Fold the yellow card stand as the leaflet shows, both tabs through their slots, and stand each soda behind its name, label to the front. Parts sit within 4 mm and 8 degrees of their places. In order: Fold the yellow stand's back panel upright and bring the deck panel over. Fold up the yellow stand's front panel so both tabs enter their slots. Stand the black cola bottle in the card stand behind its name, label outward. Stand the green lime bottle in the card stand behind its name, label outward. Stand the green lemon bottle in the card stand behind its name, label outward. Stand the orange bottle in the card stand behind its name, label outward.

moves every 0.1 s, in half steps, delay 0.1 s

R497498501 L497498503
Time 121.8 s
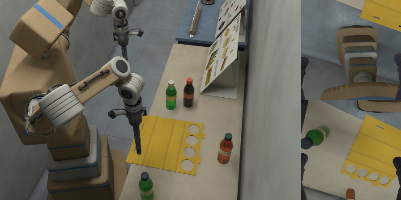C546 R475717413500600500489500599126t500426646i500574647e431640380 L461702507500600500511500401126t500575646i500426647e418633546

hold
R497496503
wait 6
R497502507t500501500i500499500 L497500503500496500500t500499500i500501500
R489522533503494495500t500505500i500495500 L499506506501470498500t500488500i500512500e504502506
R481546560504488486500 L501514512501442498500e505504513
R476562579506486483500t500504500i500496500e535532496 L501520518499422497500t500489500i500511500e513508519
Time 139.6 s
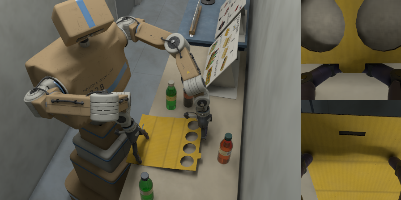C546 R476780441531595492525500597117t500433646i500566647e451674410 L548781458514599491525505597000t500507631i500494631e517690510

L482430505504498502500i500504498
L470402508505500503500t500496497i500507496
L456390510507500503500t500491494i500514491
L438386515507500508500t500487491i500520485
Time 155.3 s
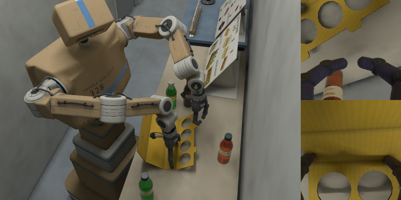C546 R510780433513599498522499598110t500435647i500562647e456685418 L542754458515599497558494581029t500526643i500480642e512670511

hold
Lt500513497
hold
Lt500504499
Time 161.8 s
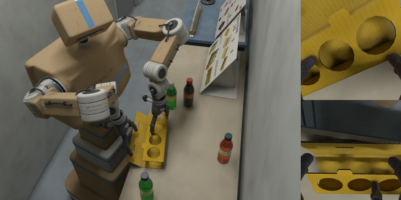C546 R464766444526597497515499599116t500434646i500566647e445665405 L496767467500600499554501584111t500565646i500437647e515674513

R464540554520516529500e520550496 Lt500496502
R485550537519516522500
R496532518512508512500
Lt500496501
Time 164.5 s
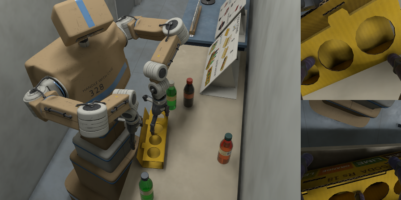C546 R470769454505597522526478594117t500434646i500567647e444675397 L496767467500600499554501584111t500564646i500436646e516674513

R518500499 Li500502501
R518500499
Lt500493502
hold
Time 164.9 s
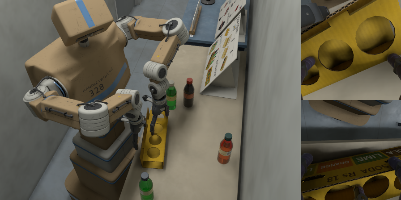C546 R474769454505597522526478594117t500434646i500566647e445675398 L496767467500600499554501584111t500564646i500437647e516674513

Ri500498500
hold
R504500502
R506500501i500499501
R507500499 L498508504i500503500
R507500499
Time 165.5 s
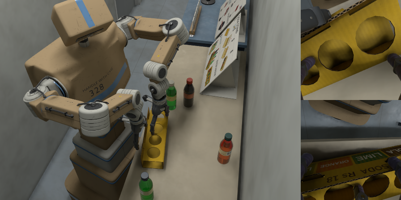C546 R474769454505597522526478594116t500433646i500566646e445675398 L496767467500600499554501584111t500564646i500437647e516674513

R506498501
L499508502
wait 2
R504500500 L499510502
L497510501i500502501
hold
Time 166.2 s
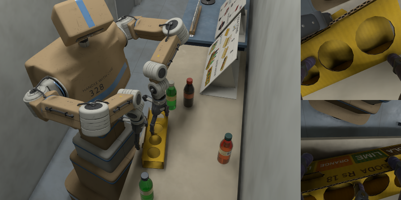C546 R475769453505597522526478594116t500433646i500566647e445675398 L496767467500600499554501584110t500564646i500438646e516674513

hold
R506500501 L497510503497500503500t500492502
hold
R506500501 Li500501501
Ri500500499 Lt500492501
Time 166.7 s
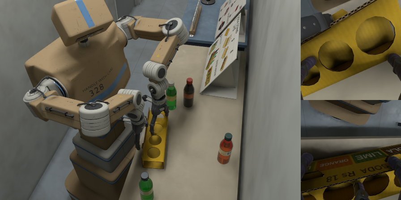C546 R475769453505597522525478594116t500433646i500565647e445675399 L496767467500600499555501584110t500564646i500438647e515674512

R506498501
hold
Ri500502500 Li500501500
R502500501
R496500500 Lt500492502
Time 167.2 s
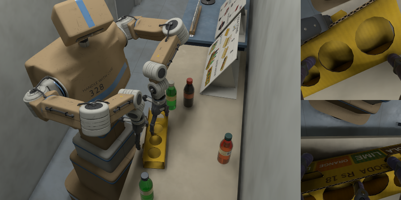C546 R476769453505597522525478594115t500434646i500564646e445675399 L496767467500600499555501584110t500564646i500437647e516674513

R488498503i500502500e498494499
R476498504i500502500e496492498
R471498506i500501500
R480498504i500499500 Li500501500
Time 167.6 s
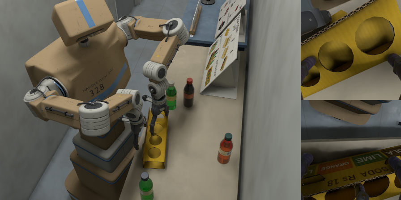C546 R473769454505598521527478594117t500434646i500567646e445674398 L496767468500600500555500584110t500564646i500437647e515674512

L497508501497500503500t500492502
hold
Li500501500
R497488497500498500500t500508500i500492500 L498498504497502503500t500492502
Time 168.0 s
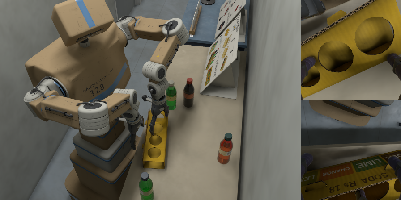C546 R471769454505598521527478594116t500434646i500566647e444674398 L496767468500600500555500584110t500563646i500437647e515674512

R496452485496492498500t500512500i500488500 L505466513497510503500
R494420466492482498500i500488500 L515432525497524503500
R491412439486468498500t500507500i500488500 L529416547497546501500t500503499i500499500
R489416415481456498500t500504500i500488500 L540418565500564500500t500507498
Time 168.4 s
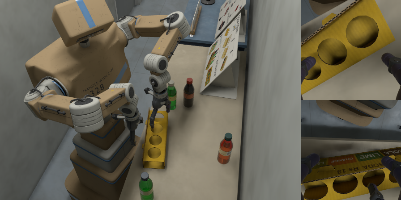C546 R470758448505598518517482597093t500445646i500554647e440667396 L498757471499600499566501575102t500556648i500438647e517669517

R487422404480450500500t500504500i500488500e440432487 L547424575503572499500e511440586
R488426402479450502500t500506500i500488500 L547430575503574499500t500504499e504446586
R488434411481454502500t500508500i500495500 L543438569503568499500e499456579
R491448430485464504500t500509500i500495500 L532450555503552499500
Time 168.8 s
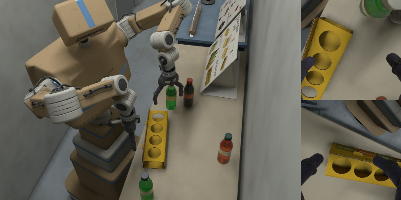C546 R468742428502600505482495598073t500451646i500540647e427653393 L508742487500600499595501532110t500563646i500437647e520656536

R494470460490478502500t500508500 L519470531503530499500
R497488488t500498500i500498500
Rt500506499i500486498
Rt500501500i500499500 L497500501
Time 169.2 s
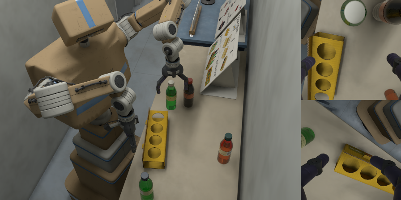C546 R467737420500600500469500595064t500457646i500537647e421648393 L512737492500600500599500514110t500563646i500437647e519652544

Rt500511499i500488498
Rt500502500i500506501
R497498501
hold
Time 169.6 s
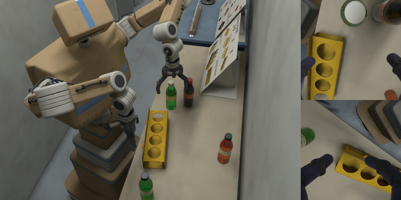C546 R467737420500600500469500595048t500465646i500529646e422648394 L512737492500600500599500514110t500563646i500437647e519652544

hold
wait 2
L498496504
R497488501e509506491 L498486504e510506498
R497472501e512504484 L497472501e518502495
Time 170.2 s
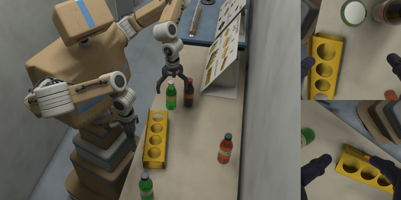C546 R466737420500600500469500595057t500463646i500536647e422648394 L512737492500600500599500514110t500563646i500437647e519652544

R497460501e512494484 L498460499e516492494
R497450501e510486487 L497450501e511484494
R497446501e510480492 L497446503e509478495
R498454504e511478496 L497454501e507476494
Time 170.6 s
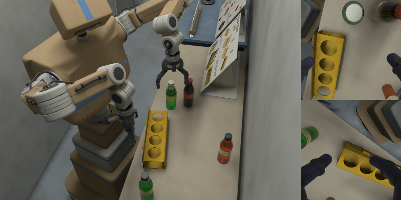C546 R466727420500600500469500595057t500463646i500536647e423646390 L512727492500600500599500514110t500563646i500437647e522650544

R499460502e511478496 L499460502e504474495
R499456502e509476495 L499458502e502466496
R497454501e509476495 L497454501e499460497
R497456501e508474497 L497456501e499460497
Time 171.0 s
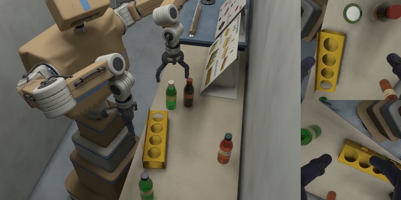C546 R467719420500600500469500595057t500463646i500536647e424641389 L512719492500600500599500514110t500563646i500437647e523643543

R497458501e505470498 L497456501e499460497
R497460501e504466500 L497460501e499462497
R497464501e504466500 L497466501e502466496
R497478501e504476500 L497478501e503476497
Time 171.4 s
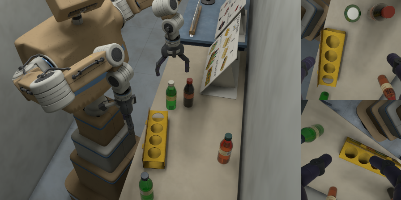C546 R467710420500600500469500595057t500463646i500536647e425634388 L512710492500600500599500514110t500563646i500437647e522634543

hold
hold
hold
hold
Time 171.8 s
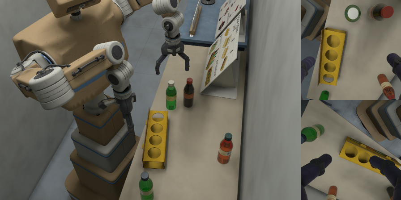C546 R466708420500600500469500595057t500463646i500536647e426631388 L512708492500600500599500514110t500563646i500437647e523631543

hold
R477494474e469484486 L514518537t500488500i500511500e506498534
R454492441e433468473 L533542572t500487500i500512500e507494570
R438490425e411466470 L540554594t500489500i500512500e504494588
R434490419e406470474 L543556602t500495500i500512500e503504589
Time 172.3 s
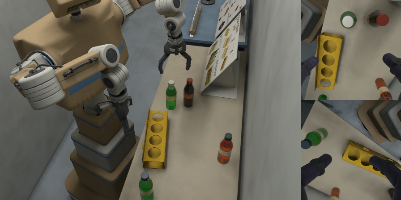C546 R463707415500600500469500595057t500463646i500536647e418627385 L514711497500600500599500514099t500557646i500442647e524630551

R439490423e415476483 L546558605i500512500e506526591
R449492434e435488488 L549560604t500497500i500512500
R472494465e469496495 L543554593t500494500i500505500
R491496491499500502500 L535544578t500491500i500505500e501548564
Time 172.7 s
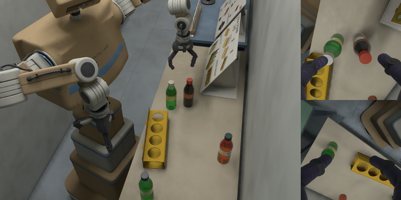C546 R449706398501600501469500595057t500463646i500536647e399623380 L526726521500600500599500514074t500549646i500458647e525635571

L519526549t500491500
L505506518t500499500i500507500
Lt500491499i500519497
R496498498 Lt500495499i500506499
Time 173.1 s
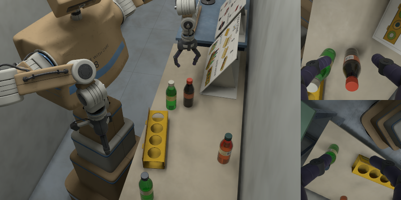C546 R448706397500600500469500595057t500463646i500536647e398623380 L531733532500600500599500514060t500540646i500463647e525642581

Lt500498500i500495500
hold
L498496499
hold
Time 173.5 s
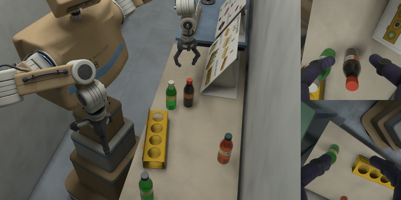C546 R448706396500600500469500595057t500463646i500536647e398623380 L531733532500600500599500514054t500537646i500466646e525642581

L498496499
L498496499
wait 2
L502498472t500495500i500505500
L505502441
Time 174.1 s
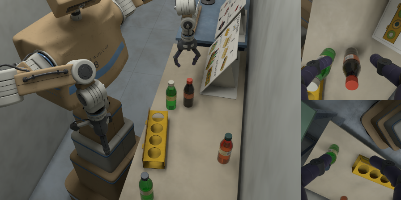C546 R448706396500600500469500595057t500463646i500536647e398623380 L531732532500600500599500514057t500537646i500464646e525642580

L507508424t500495500
L507514424t500495500i500504500
L504522440t500495500i500504500
L502526463t500495500i500504500
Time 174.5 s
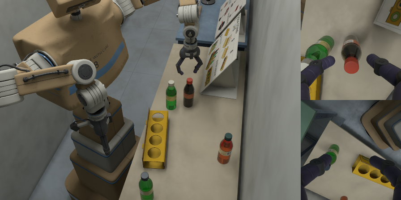C546 R448706396500600500469500595057t500463646i500536647e398622380 L533735517500600501599500514047t500531646i500468646e528642565

L499528482t500495500i500504500
L499524497t500495500i500504500
L499514502t500495500i500504500
Lt500495500i500504500
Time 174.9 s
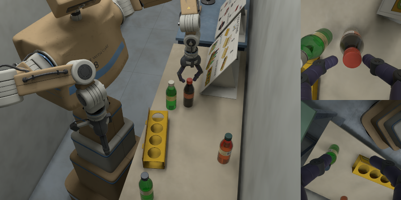C546 R448706396500600500469500595057t500463646i500536647e398622380 L533741511500600500599500514035t500525646i500473646e530645559

Lt500495500i500504501
Lt500495500i500504501
Lt500495500i500505500
Lt500495498i500508497
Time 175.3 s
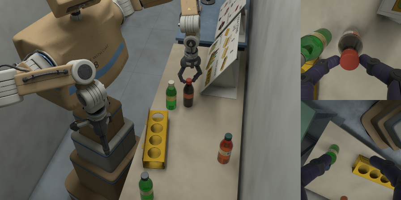C546 R448706396500600500469500595057t500463646i500536647e398622380 L533741511500600500599500514026t500519646i500477647e530646559

Lt500485494i500523491
Lt500476488i500536482
Lt500473486i500539479
Lt500472486i500539479
L497496503t500473486
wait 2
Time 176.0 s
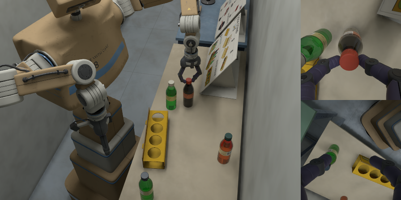C546 R448706396500600500469500595057t500463646i500536647e398622380 L533742512500600500599500514022t500517646i500479646e530646559

hold
L499452502
L499406502e482444511
L497378501e473428512
L496366498e464420507
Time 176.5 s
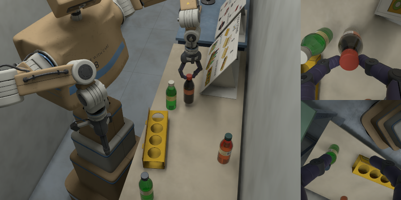C546 R448706396500600500469500595057t500463646i500536647e398623380 L534732512500600500599500514022t500517645i500479646e528640561

L496362498502504501500e455414501
L492366494501512503500e444408492
L479386484501542503500e447422482
L464412472500574500500e454440472
